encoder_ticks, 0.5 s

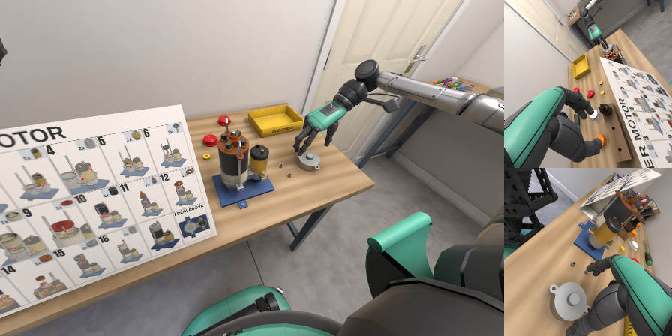R joints 116 82 -113 90 130 -82 -87, 429 -389 79, 0 1 -100, 0 100 1, 96, tips 15 -9 124, 24 102 126, 6 102 125, -10 40 66, -21 39 60. L joints 107 51 -60 81 117 -98 -37, 495 212 338, 1 0 -100, -18 98 0, 41, tips 15 -19 124, 24 -75 126, 6 -75 126, -10 -40 66, -21 -39 59. Torso joints 233. Base. Camera 136 -33 422, 60 -30 -74, -39 -92 5
3372,2986,759,3073,3529,1117,1053,96,15,-9,124,24,102,126,6,102,125,-10,40,66,-21,39,60,3262,2626,1360,2970,3375,927,1625,41,15,-19,124,24,-75,126,6,-75,126,-10,-40,66,-21,-39,59,233,0,0,2048

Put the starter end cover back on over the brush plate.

3402,2983,699,3073,3538,1144,1036,96,15,-9,124,24,102,126,6,102,125,-10,40,66,-21,39,60,3264,2625,1360,2970,3375,927,1625,41,15,-19,124,24,-75,126,6,-75,125,-10,-41,66,-22,-39,59,233,0,0,2048
